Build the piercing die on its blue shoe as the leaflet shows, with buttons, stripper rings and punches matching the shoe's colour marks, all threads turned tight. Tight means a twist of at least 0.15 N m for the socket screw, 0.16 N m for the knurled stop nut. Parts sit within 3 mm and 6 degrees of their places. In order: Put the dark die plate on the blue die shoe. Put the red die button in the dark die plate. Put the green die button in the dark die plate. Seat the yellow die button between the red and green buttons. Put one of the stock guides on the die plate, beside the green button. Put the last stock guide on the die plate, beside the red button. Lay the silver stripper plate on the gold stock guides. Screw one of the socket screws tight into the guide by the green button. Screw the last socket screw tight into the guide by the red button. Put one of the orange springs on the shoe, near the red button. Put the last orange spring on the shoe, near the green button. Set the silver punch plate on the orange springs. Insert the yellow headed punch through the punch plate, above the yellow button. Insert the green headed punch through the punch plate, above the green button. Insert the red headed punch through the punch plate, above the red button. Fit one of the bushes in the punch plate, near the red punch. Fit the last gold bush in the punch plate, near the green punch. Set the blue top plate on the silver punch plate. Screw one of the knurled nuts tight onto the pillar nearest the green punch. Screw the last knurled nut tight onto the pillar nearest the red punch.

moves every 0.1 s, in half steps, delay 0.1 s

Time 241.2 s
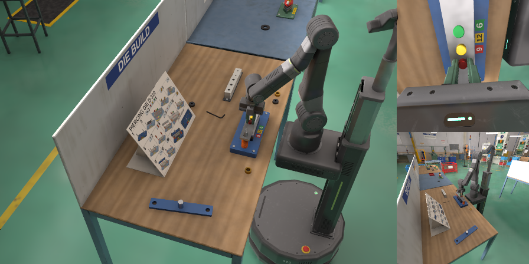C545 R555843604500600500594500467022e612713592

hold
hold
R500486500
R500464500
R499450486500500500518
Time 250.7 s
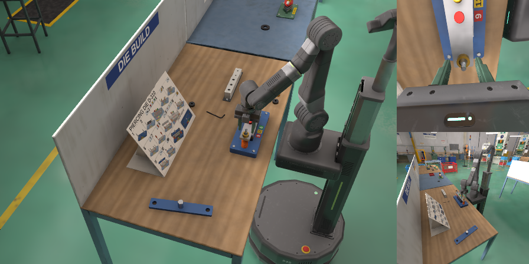C545 R549835588500600500594500467048e616712591

R530480593
R534490598
R536494599
R538494600
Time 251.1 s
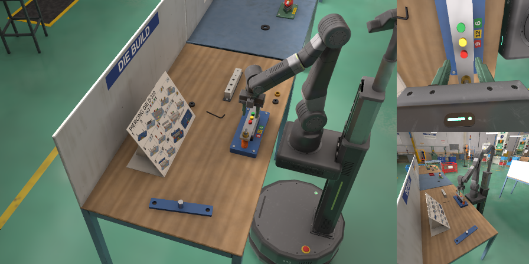C545 R556831609500600499594500467048e624712592

R541492599
R544492596
R546494597
R547500596
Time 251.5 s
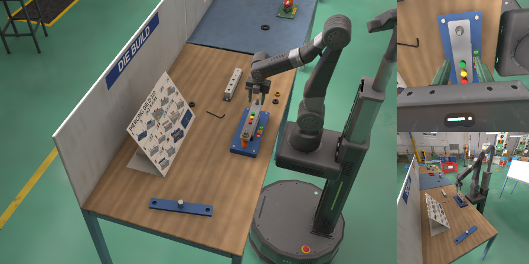C545 R564830627500600499594500467048e625712591

R549512592
R549528588
R548544582
R546556577
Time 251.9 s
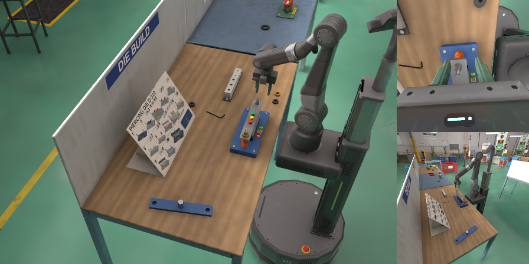C545 R576835649499600499594500467048e616712596

R548560573
R551558572
R553558573
R554560572
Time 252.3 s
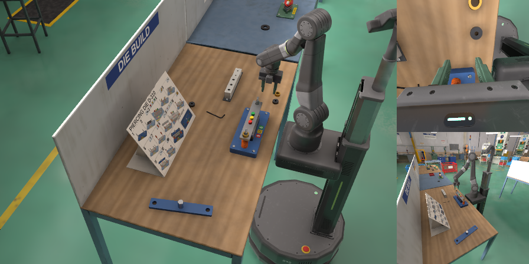C545 R586848665500600499594500467048e605715612

R555560570
R551556564
R546548556
R538538542
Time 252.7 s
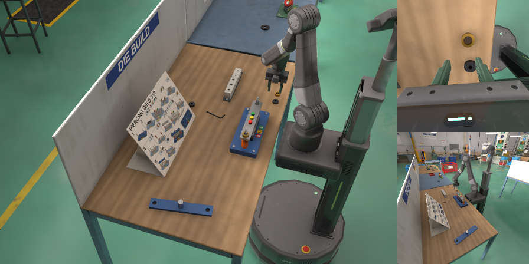C545 R596858677500600499594500467048e602720627

R527528529
R516518516
hold
hold
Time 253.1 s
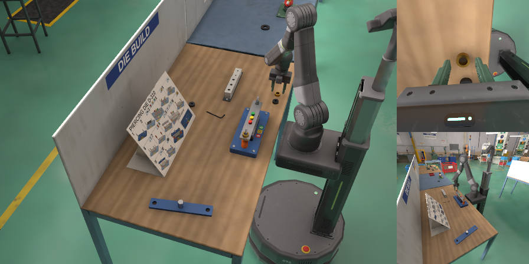C545 R601864683500600500594500467048e602724638

hold
hold
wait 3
R498512495
R498524495
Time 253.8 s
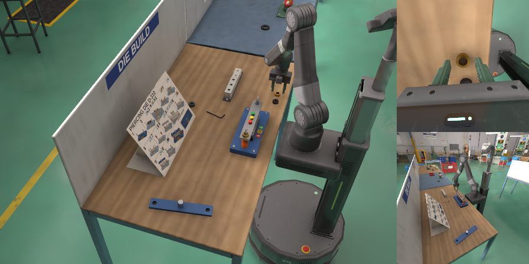C545 R601864683500600500594500467048e602724638

R498522496
R499514497
R499506497
hold
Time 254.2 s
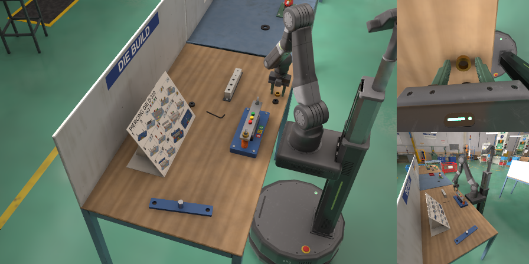C545 R601868683500600500594500467048e600726642

hold
R501498498500500500460
R501498498500500500460
R499500497500500500460
R499500497
R499498497500500500470
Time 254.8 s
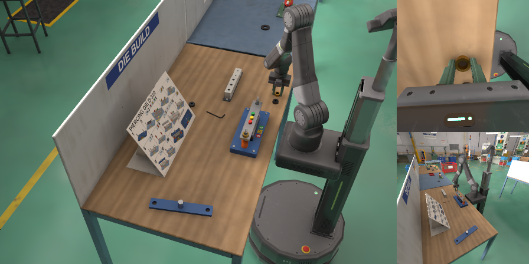C545 R601869683500600500594500467029e600727642

hold
R501496498
R501486498
R498470495
R486452480
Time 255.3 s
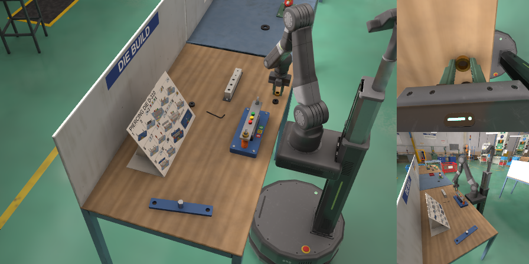C545 R601867683500600500594500467028e600726641

R472440464
R462440449
R457446439
R453448437
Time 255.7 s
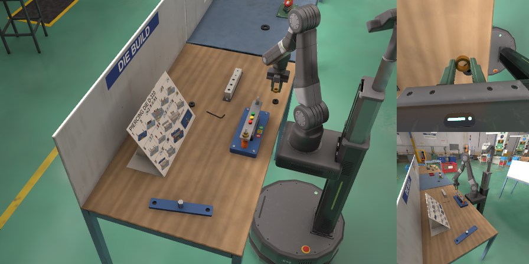C545 R596856676500600500594500467028e603719626

R451448436
R451448436
R451448436
R451448436
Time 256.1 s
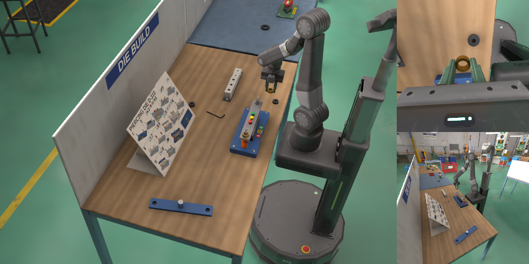C545 R584843660500600500594500467028e610713604

R451450436
R451450436
R453452437
R456466443
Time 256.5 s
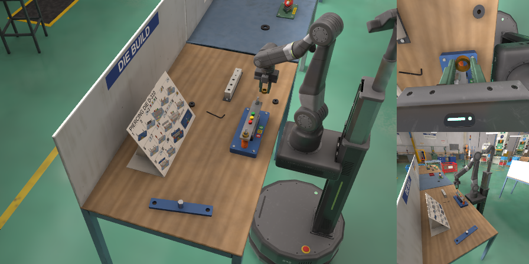C545 R574832646500600501594500467028e620712593

R462482453
R476502470
R487516486
R494514494
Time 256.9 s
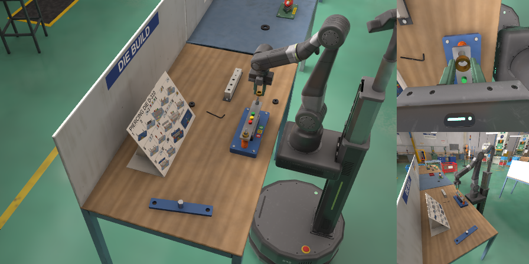C545 R567829638500600500594500467028e622712592

hold
R500500500
hold
hold
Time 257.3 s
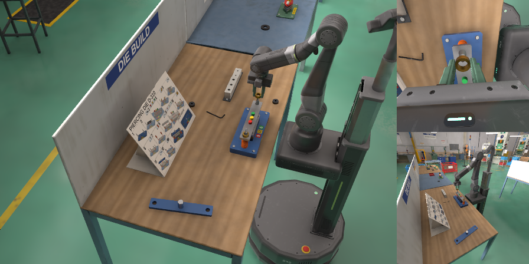C545 R567831637500600500594500467028e620712592

hold
R500500500
hold
R499500502
hold
R500500500
hold
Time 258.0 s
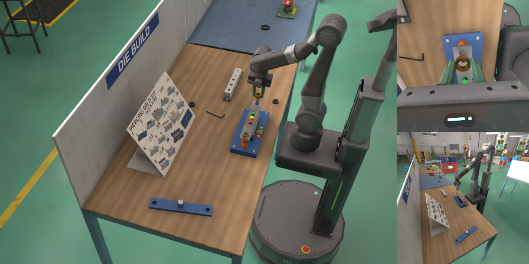C545 R567831638500600500594500467028e620712592

hold
R500504500
R501510498
R501514498
R500520500
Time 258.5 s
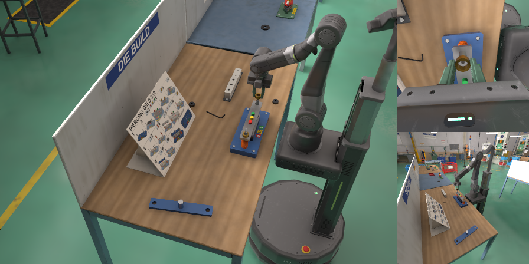C545 R567833637500600500594500467028e619712593

R500524500
R500526500
R500526500
R501524498
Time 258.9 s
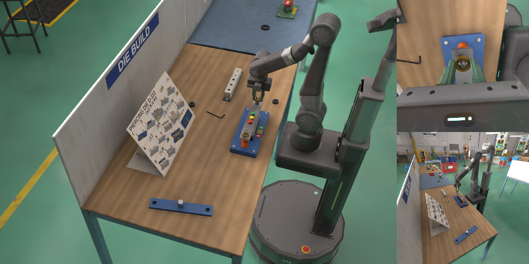C545 R567838638500600500594500467028e615712595

R501522498
R500518500
R500512500
R500506500
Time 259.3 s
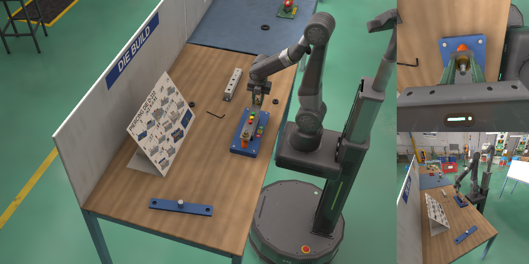C545 R567843638500600500594500467028e610713597

hold
hold
R500502500500500500514
hold
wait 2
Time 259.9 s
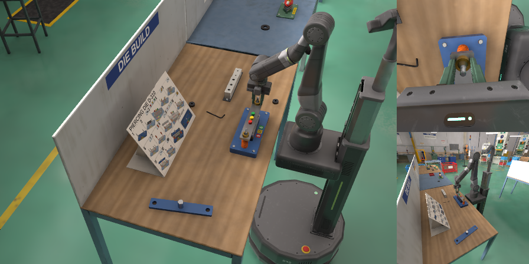C545 R567843638500600500594500467034e610713598

hold
hold
R501486498
R501462498
R491450483500506500526
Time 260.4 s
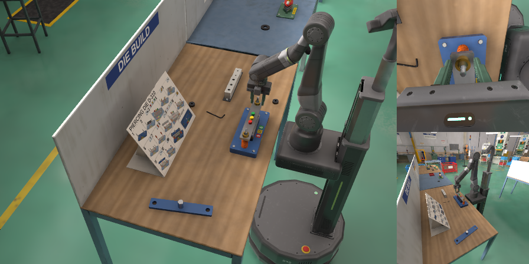C545 R567842638500600500594500467042e610713597

R471458458500514500500
R456474436501518498500
R445488423500522500500
R442498416500524500500
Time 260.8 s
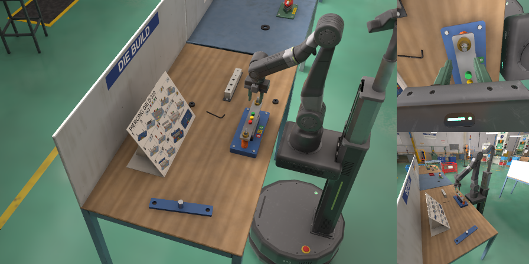C545 R560833627500600501590500457057e618712593

R440502415500526500500
R440502415499526502500
R440502415497526501500
R443502415497526501500
